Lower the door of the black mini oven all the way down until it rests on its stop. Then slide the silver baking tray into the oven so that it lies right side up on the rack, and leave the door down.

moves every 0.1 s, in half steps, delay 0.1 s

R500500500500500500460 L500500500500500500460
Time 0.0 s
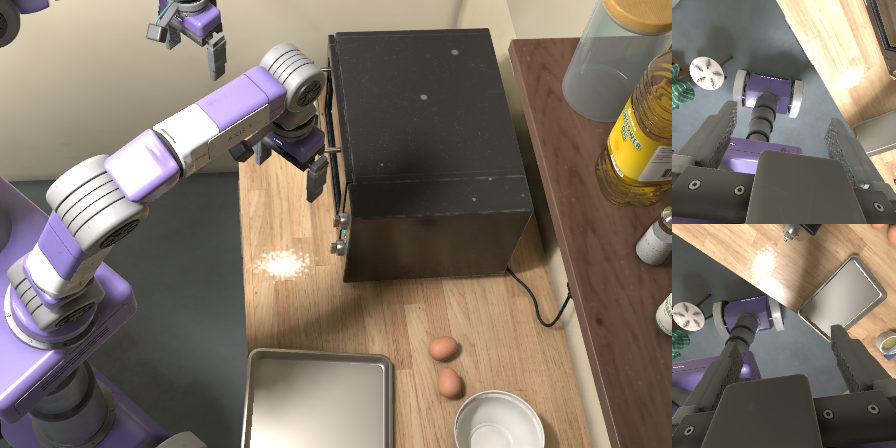C559 R497781442500600500578500437094e439730395 L455788506500600500577500437094e384740484

R501508496500502500460 L504504499501498498460
R504518493497506501460 L513510500499496496460
R509538486496514501500 L529520501497490489500
R514564477493520502460 L545532504497482482500
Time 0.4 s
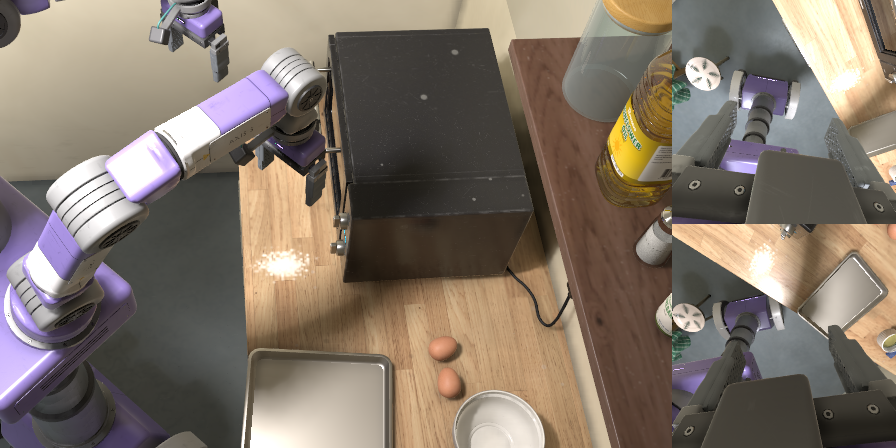C559 R498784441500600499575500434082e440731395 L457790506503600500579498439092e384740484

R521582469493528502460 L558542504497478478460
R525590462492532499466 L564544504495476475466
R526594460490534499500 L564544504496474473500
R525596462492536498500 L563542506496474473500
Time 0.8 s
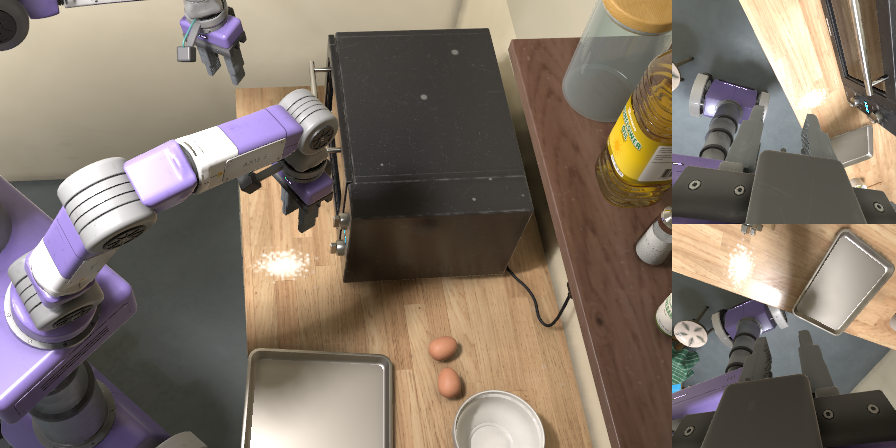C559 R502802434498600493559495420026e442732395 L470799507519598499587482453036e386742485

R524596464493534496500 L561540505494474473500
R524596464494534494500 L559538507494474473500
R524598466494534494500 L554536507494474473500
R521598467496532494500 L552532509495474471500
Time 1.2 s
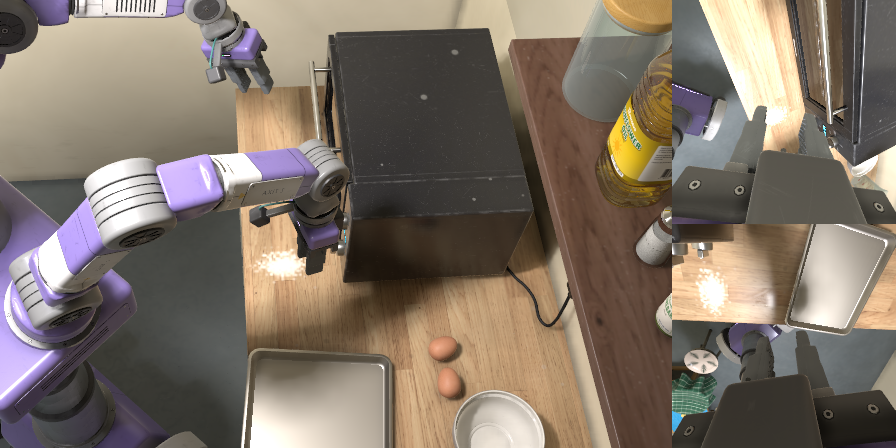C559 R508824426499599488536489407026e448734398 L483808508538592500589463472036e389744486

R516598470496530494500 L549530510493476470500
R514598471497528495500 L546530509492476472500
R513600473499524496500 L543530510492476472500
R510602476499522496500 L543528510492476472500
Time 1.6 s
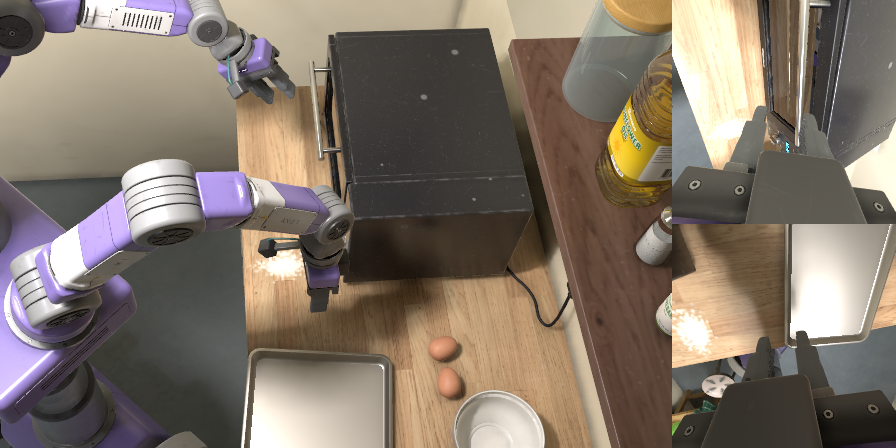C559 R512849419499599486512486402026e460742403 L495815510559581505581442493036e391747487

R505598478499520496500 L546534513492480474500
R501590484499516496500 L553546513494484479500
R499570489501510498500 L551546512495490488500
R500544494501506498500 L542540505497496495500
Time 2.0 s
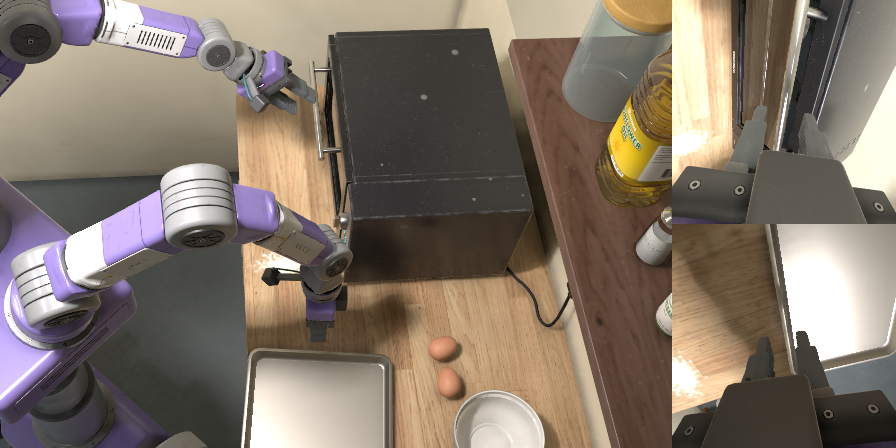C559 R512867415499599485500485401026e468749407 L504823512568572509572431505036e396751488

R499522496501504498500 L530530504
L520524502
L514514502
L506506500
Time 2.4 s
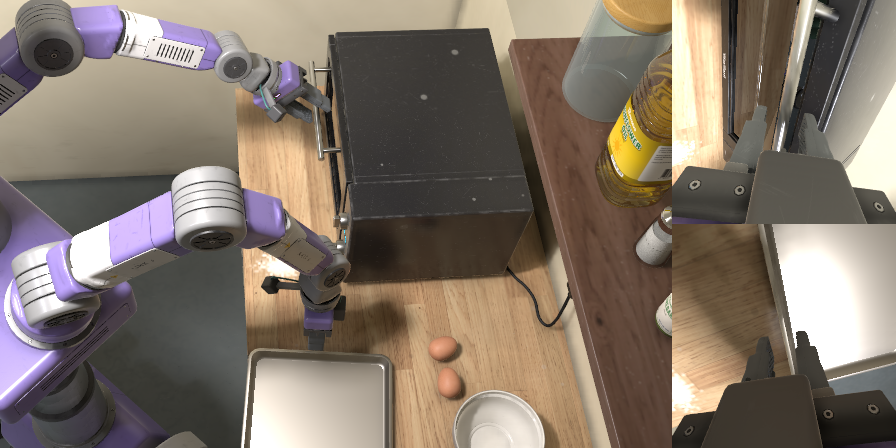C559 R512871414500599485497485401026e471752408 L511830513569571509571430507036e403760489

hold
L498500499
L500500500500500500464
hold
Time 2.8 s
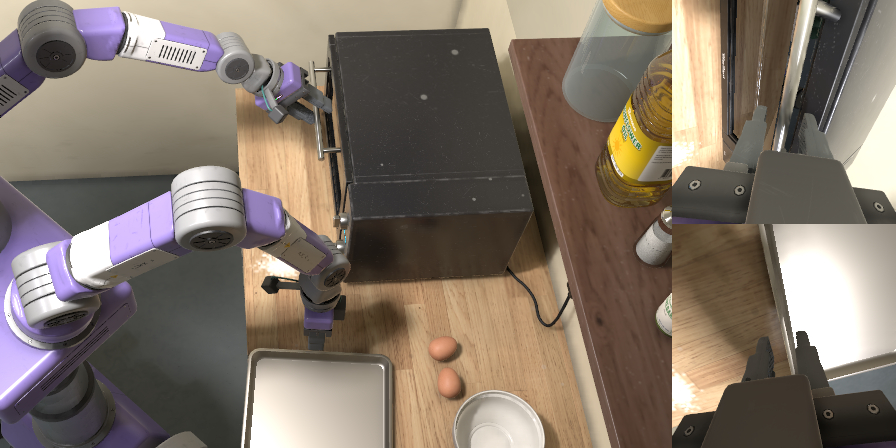C559 R512871414500599486497486401026e471752408 L511830513569571509571430506036e403760489

hold
hold
L498500499
hold
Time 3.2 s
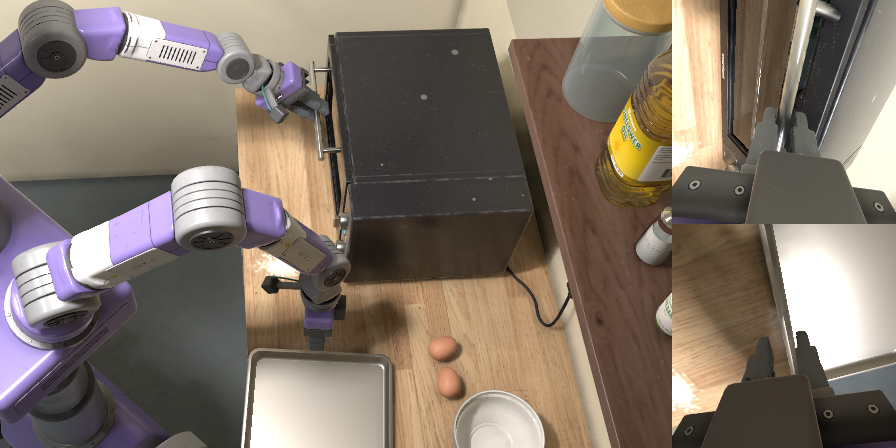C559 R512871414500599486497486401026e471752408 L511830513569572509571430507012e403760489

hold
L494500500501500496500
L482502498502500494500
L459510497501500490500
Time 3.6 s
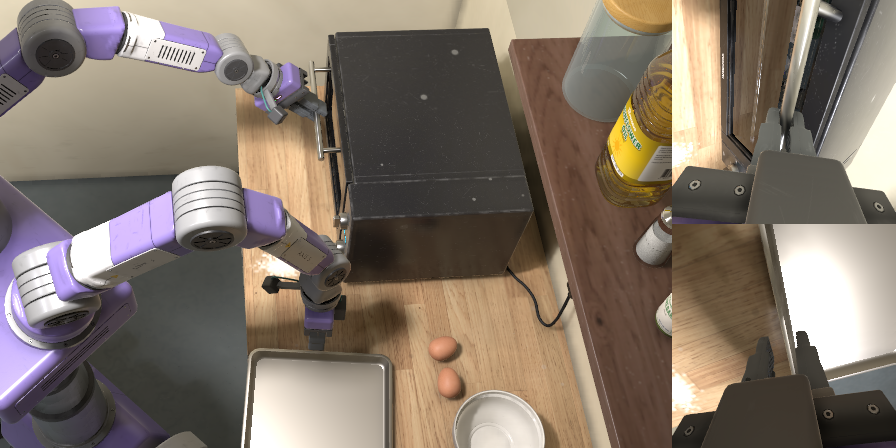C559 R512871414500599485497485401026e471752408 L511830513571570510570429507012e403760489

L426522495502502486500
L404536492501502484500
L415542495504500482500
L428546495504500480500
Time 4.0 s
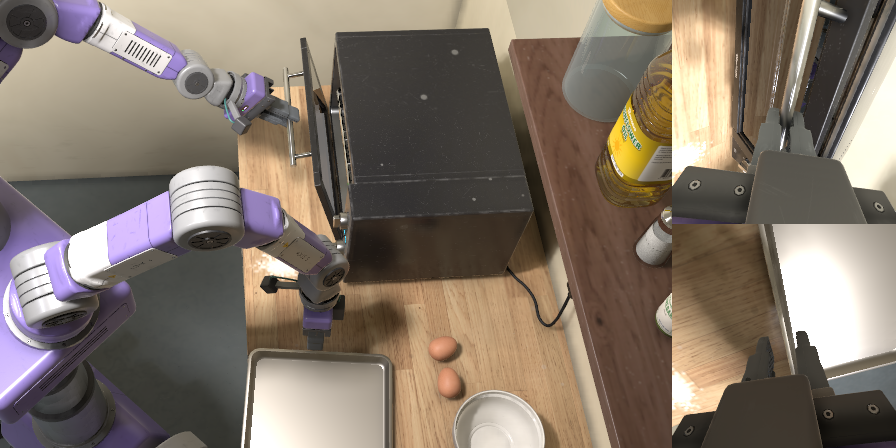C559 R512871414500599486497486401026e471752408 L494836512581558511558419506012e390754501

L430554496504500480500
L432562497504500480500e483540553
L437568499504500480500e497554549
L446574499504500480500e503568549
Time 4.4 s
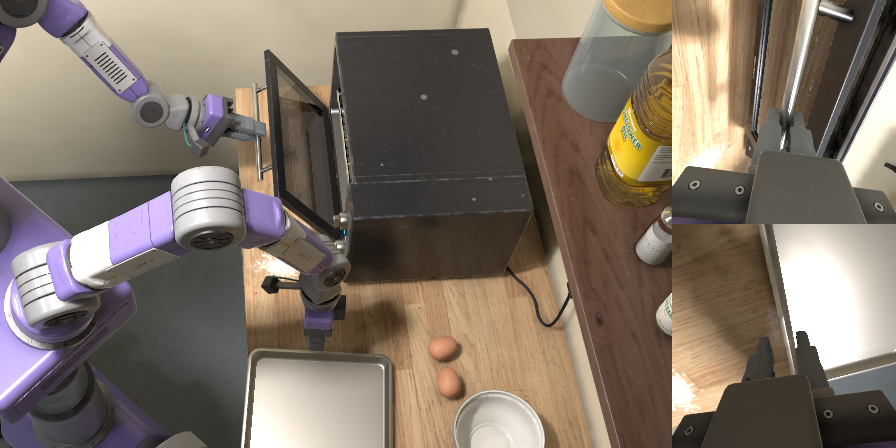C559 R512871414500599486497486401026e471752408 L481846510589545511545411505012e384759511

L452578499505500478500e510584547
L460582502503498478500
L468584502503498478500
L476588503502498480500
